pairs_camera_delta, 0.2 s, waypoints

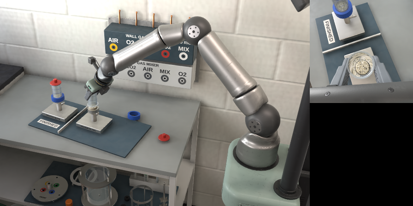R -270 -35 1657, -45 48 76, 65 -41 64, 41. Base. Camera 1890, 1 -84 -54

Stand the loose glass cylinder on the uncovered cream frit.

position x=+0 y=+7 z=+4 rotation rx=+0.0 ry=-0.1 rz=+0.1 grip=-10 | base forward=+0 left=+0 turn_left=+0.0
